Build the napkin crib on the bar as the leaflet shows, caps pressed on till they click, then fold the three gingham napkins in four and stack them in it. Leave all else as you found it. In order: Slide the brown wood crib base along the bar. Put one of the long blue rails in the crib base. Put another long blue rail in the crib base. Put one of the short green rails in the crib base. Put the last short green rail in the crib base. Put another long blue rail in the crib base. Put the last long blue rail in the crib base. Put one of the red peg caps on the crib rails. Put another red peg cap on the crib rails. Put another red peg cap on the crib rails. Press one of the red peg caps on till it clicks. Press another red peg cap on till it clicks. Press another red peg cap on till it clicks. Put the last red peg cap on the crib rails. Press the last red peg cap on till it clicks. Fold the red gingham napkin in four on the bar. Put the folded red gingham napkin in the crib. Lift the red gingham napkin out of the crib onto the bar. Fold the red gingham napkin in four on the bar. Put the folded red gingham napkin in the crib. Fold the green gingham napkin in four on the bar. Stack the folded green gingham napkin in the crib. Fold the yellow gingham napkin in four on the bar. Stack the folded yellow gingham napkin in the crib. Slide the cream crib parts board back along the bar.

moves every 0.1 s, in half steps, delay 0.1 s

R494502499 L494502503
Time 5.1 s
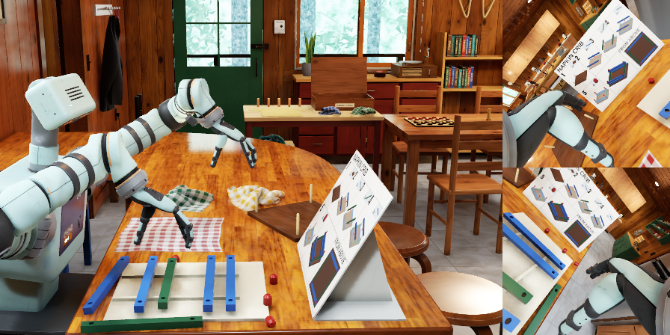C513 R455602543498600498600502497081t513490603i518589604m503590605e387574483 L486588647499600501400499502081t513510603i518411604m503410605e431565714

E510499
E534496
E568492
L494498498 E598489
E616487
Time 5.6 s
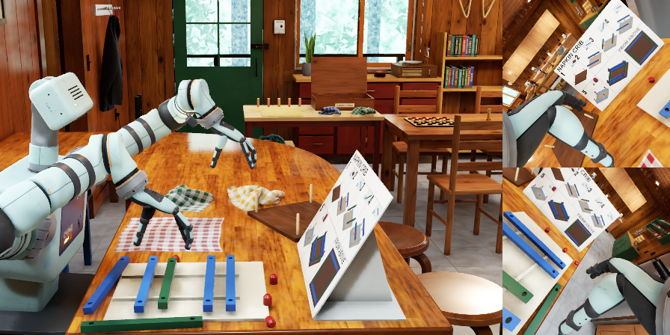C513 R455601543499600498600501497081t513490603i518589604m503590605e387574483 L486588647499600501400499502081t513510603i518411604m503410605e431566714

E616486
E599488
E567492
hold
hold
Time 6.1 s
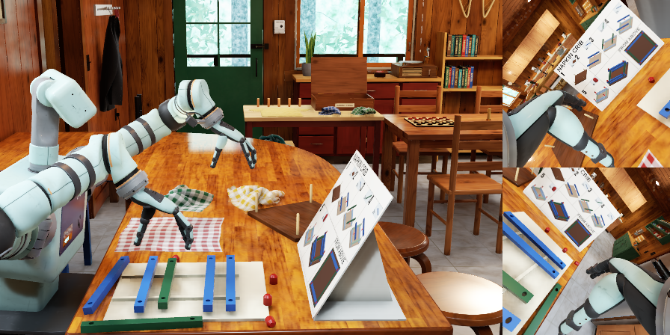C513 R455601543499600498600501497081t513490603i518589604m503590605e387574483 L486588647499600501400499502081t513510603i518411604m503410605e431566714

hold
hold
hold
hold
L511506508498498499500t500499500i500501500m500501500
L530514517498496499500t500494501i500506501m500507500
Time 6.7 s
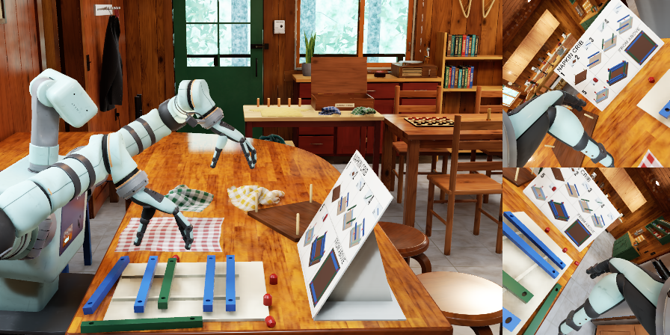C513 R455601543499600498600501497081t513490603i518589604m503590605e387574483 L486588647499600501400499502081t513510603i518411604m503410605e431566714

R496498499 L547524524500492500500t500489501i500511501m500512500
L558530529500490500500t500485501i500514501m500512500
L563534533500490497500t500487500i500512500m500512500
L563534535500490497500i500506500
L563532535500490497500t500493500i500504500m500504500
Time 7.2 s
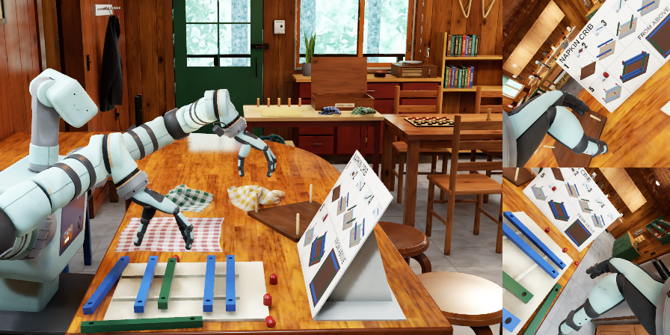C513 R455601543499600498600501497081t513490603i518589604m503590605e387574483 L502596654499600500400499494055t513494605i518427606m504426605e435572714

L563532533500490497500t500497500i500501500m500502500
L563534533498490499500t500497500i500501500
L561536531498490499500t501487498i500508499m500505499
L557540526500492497500t500499500i500502500m500502500
L549546521501492496500t500495500i500504500m500503500
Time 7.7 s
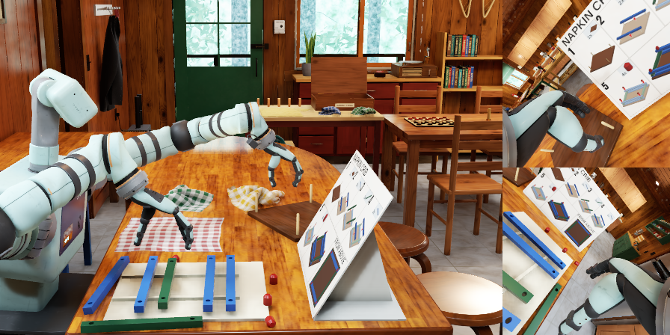C513 R455601544499600498600501497081t513490603i518589604m503590605e387574483 L521605663499600500401499484040t513484604i518433605m504431605e439581711

L533550512501494496500t499506500i500498500m500501500
L517550504500494497500t500504500
L504542498
L497528490500500497500
L492512487
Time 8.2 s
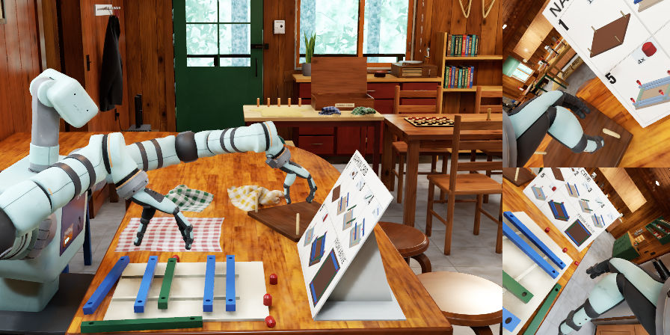C513 R455601544499600498600501497081t513490603i518589604m503590605e387574483 L530618668500600500403500477044t513489604i518432605m504432605e443588708

Lt500501500
hold
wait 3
L483498486
L482498484
hold
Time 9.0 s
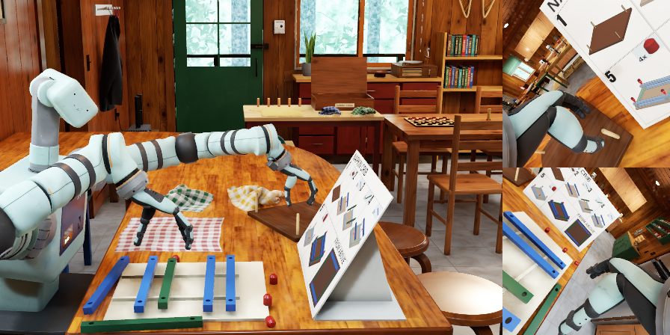C513 R455601544498600498600501497081t513490603i518589604m503590605e387574483 L530619668500600500403500476045t513489604i518432605m504432605e443589708

hold
hold
L484510484t500495500i500505500m500504500
L484522481t500492500m500502500
L486534482t500498500i500502500
L484542484t500497500i500502500m500501500
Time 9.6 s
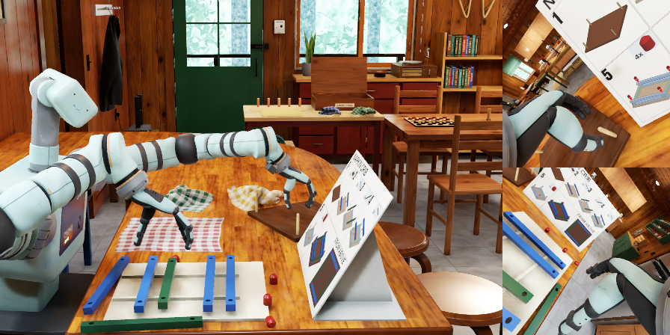C513 R455601544499600498600501497081t513490603i518589604m503590605e387574483 L530622667500600500403500476038t513486604i518435605m504435605e443590709

L486546485t501487498i500509499m500505500
L488546486t500498500i500502500m500501500
L487536488499504502500t500503500i500499500m500501500
L487522488t499507501
L487510488
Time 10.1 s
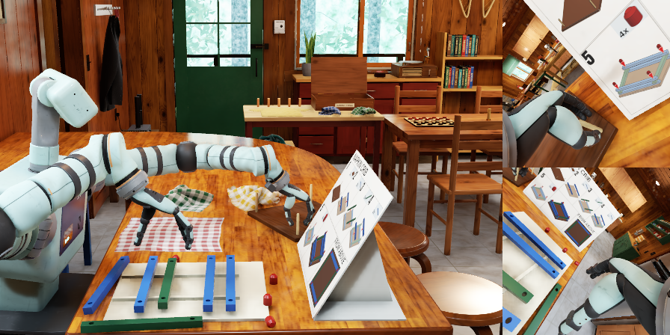C513 R455601544498600498600501497081t513490603i518589604m503590605e387574483 L530633666500600500403500477030t513481604i518439605m504437605e443596710

hold
hold
hold
L488496489500506497500t500494500i500504500m500504500
hold
Lt500494500i500504500m500504500
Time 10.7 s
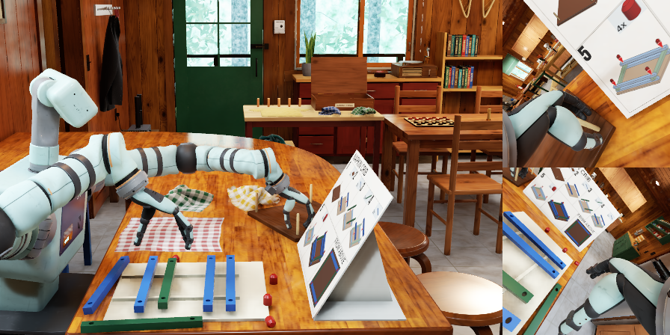C513 R455601543499600498600501497081t513490603i518589604m503590605e387574483 L529635666500600500403500477033t513484605i518438605m504438605e443597710

Lt500495500i500504500m500504500
Lt500496500i500504500m500504500
Lt500496500i500504500m500504500
Lt500496500i500504500m500504500
Lt500496500i500504500m500504500
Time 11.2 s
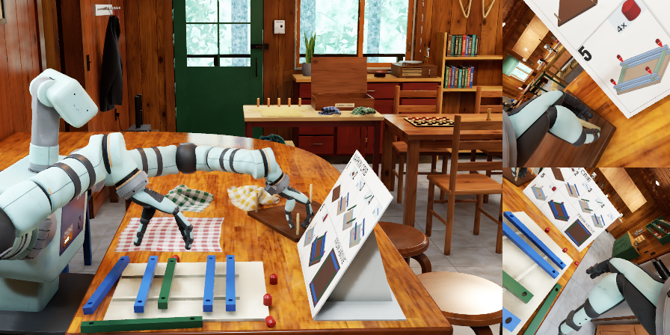C513 R455601544499600498600501497081t513490603i518589604m503590605e387574483 L530635666500600500403500477019t513476605i518444605m504444605e443597710

Lt500496500i500504500m500504500
Lt500495500i500504500m500504500
Lt500495500i500504500m500504500
Lt500495500i500505500m500504500
Lt500495500i500505500m500504500
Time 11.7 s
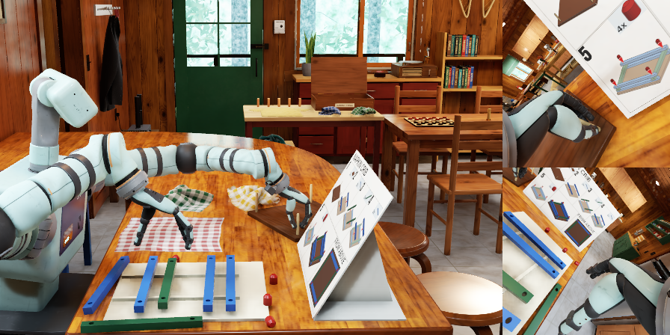C513 R455601544499600498600501497081t513490603i518589604m503590605e387574483 L530635666500600500403500477007t513469605i518450605m504450605e443597710

Lt499500500i500505500m500505500
Li500505500m499500500
Lt500493498i500503499m500502499
Lt501485495i499506497m500503498
Lt501486495i499504497
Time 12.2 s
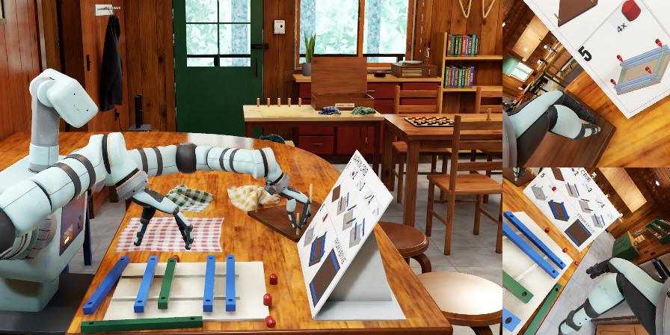C513 R455601544499600498600501497081t513490603i518589604m503590605e387574483 L530635666500600500403500477001t513468605i518457606m503453605e443597710

Lt501487495i500504498m500505498
Li500504498m501506497
Lm501507497
hold
L481498489t501488495i499506497
L473498490498508499500t501487495
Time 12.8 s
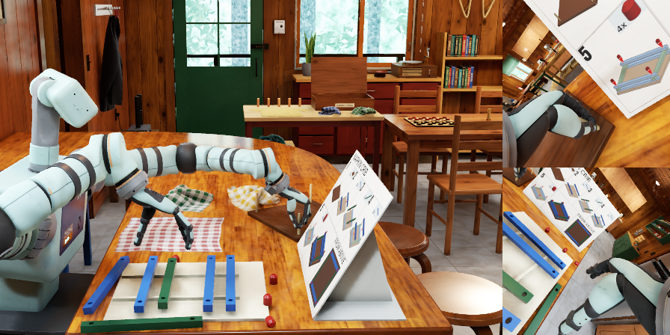C513 R455601544498600498600501497081t513490603i518589604m503590605e387574483 L529635666500600500403500477000t513464604i518458604m504452606e443597710

L463498490498510499500t501486494
L457498491500512500500
L454498492500512500500
L453498491500512500500
L454498489499514502500t502488495i500506498m500507497
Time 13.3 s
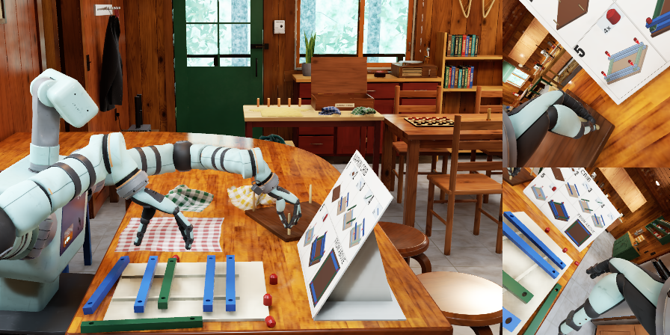C513 R455601544498600498600501497081t513490603i518589604m503590605e387574483 L521635666501600500401501485000t512464604i517457604m503451606e439597716

L455498490499514502500
L456498493500512500500
L457500494500510500500m501506497
L457498494499510502500t501493497
L457498494499512502500t502495498i499505498m501503499
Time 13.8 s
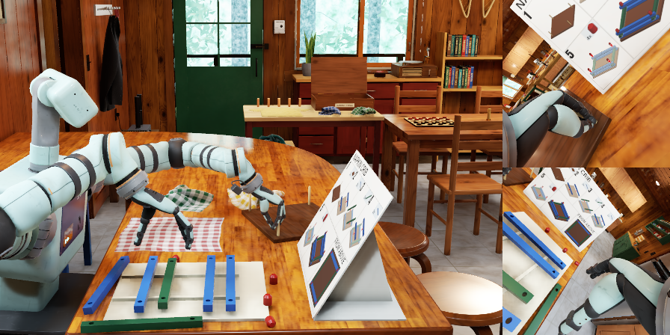C513 R455601544498600498600501497081t513490603i518589604m503590605e387574483 L511635664501600500400501496000t512459602i518457605m503454605e434596722

L461500496500510500500t503493497i499506497
L465500497498508499500t503491496i498507496m500504498
L472498497497506500500t503489496i498509496m500505498
L480498498499504502500t504489495m501506497
L487500498i499509496
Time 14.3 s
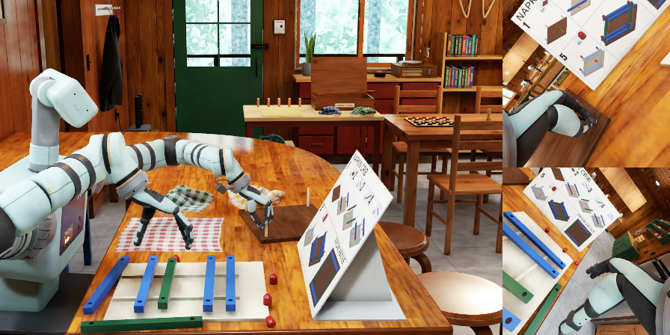C513 R455601544498600498600501497081t513490603i518589604m503590605e387574483 L503635663501600500400501505000t510458602i517457604m503453605e429595726

L492500497500502500500t504494497i500507497m501505498
Lt503502501i501501500m500502500
L496498499t502504501i501499501m500501500
hold
L496500499
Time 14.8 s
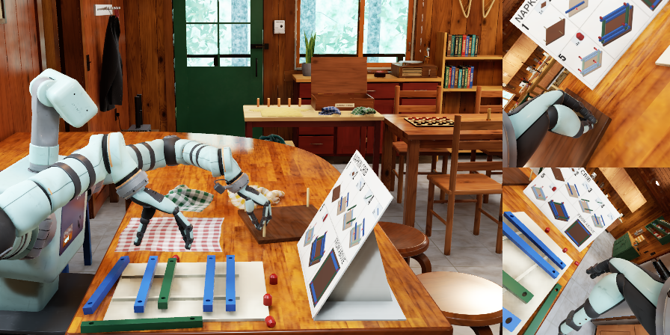C513 R455601544499600498600501497081t513490603i518589604m503590605e387574483 L502635663500600500400500506000t511460602i519456605m503453605e429595727

L490500500
L484500498498502499500
L477500498498504499500
L471498499500504500500
L470498498499506502500
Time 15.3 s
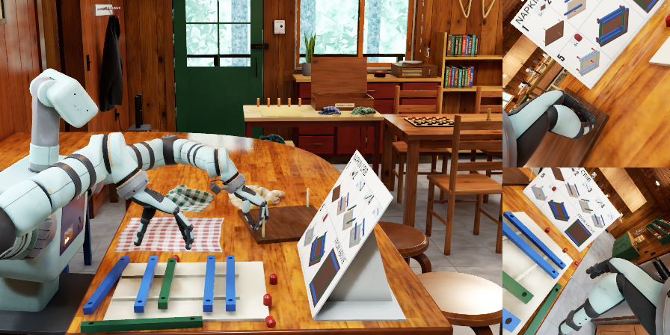C513 R455601544498600498600501497081t513490603i518589604m503590605e387574483 L499635663501600500400501508000t511461602i519456605m503453605e428595728

L469498495499506502500
L471498496500504500500
L472500497500504500500
L472500497500506500500
L471500499500506500500
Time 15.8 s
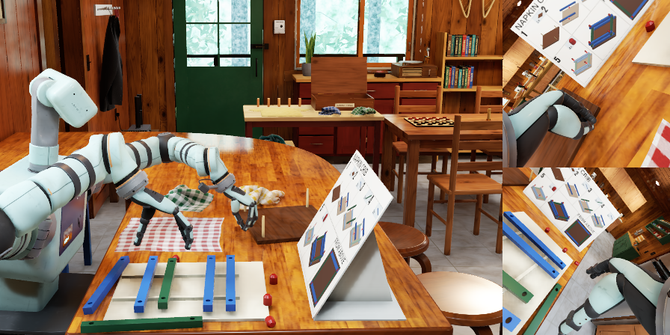C513 R455601543499600498600501497081t513490603i518589604m503590605e387574483 L492635662500600500401500512000t511461602i519456605m503454605e424594730

L474500499500504500500
L478498499500504500500t502500501i499501499
L483498500
L487500498i499501499
L491500499
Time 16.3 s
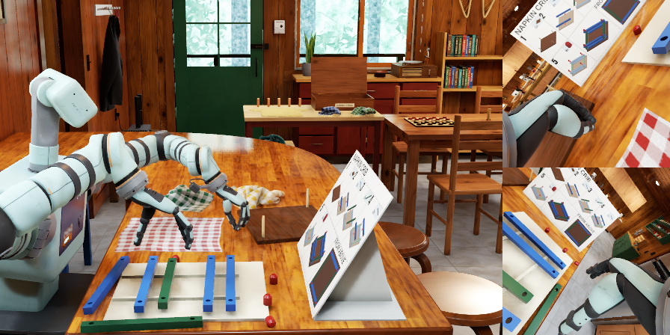C513 R455601544499600498600501497081t513490603i518589604m503590605e387574483 L487635662500600500401500516000t511461603i518456605m503454605e421593732

Lt502500500i500501500
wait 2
L505498511498498499500
L516498522498496499500
L526498533500492500500
L533496540500490500500
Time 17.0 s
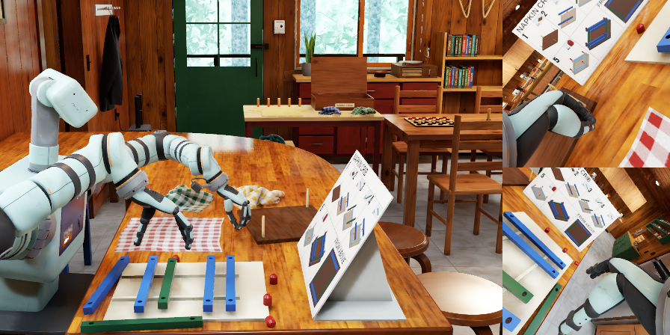C513 R455601544499600498600501497081t513490603i518589604m503590605e387574483 L488635664500600499401500515000t511461603i518456605m503454605e420593733

L539498535500488500500
L546502525500488500500
L550506516498492499500
L549510508500494497500
L529516504501494498500
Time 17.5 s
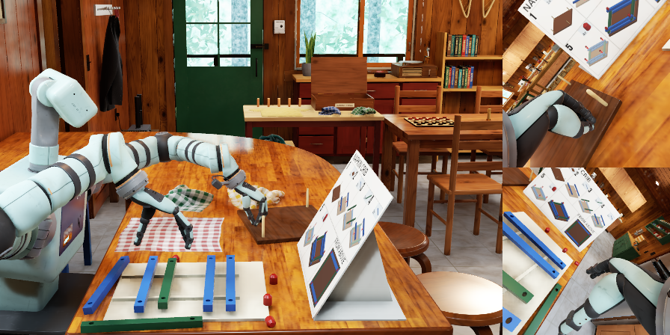C513 R455601544499600498600501497081t513490603i518589604m503590605e387574483 L501635672499600499400499505000t511461603i518456605m503454605e423594732

L509518501
L499512502
hold
hold
hold
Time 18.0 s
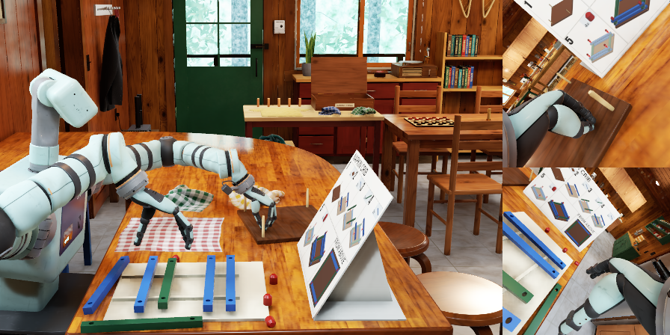C513 R455601544499600498600501497081t513490603i518589604m503590605e387574483 L506638673500600500400500503000t511461603i518456605m503454605e425597730

hold
hold
L496502499
L496506499
L496508499
L496506499
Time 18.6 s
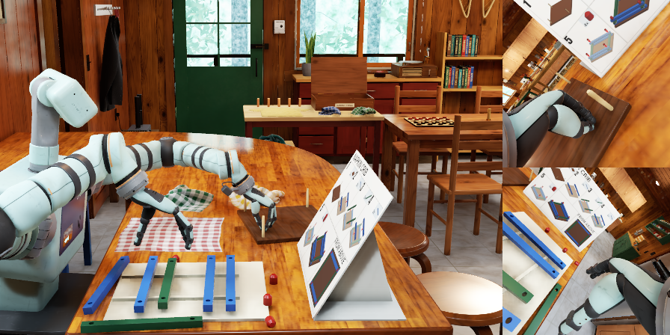C513 R455601544499600498600501497081t513490603i518589604m503590605e387574483 L506639673500600500400500503000t511461603i518456605m503454605e425597730

L496506499
L496508499
L496510499
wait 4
L493510503
L489510502500502500500
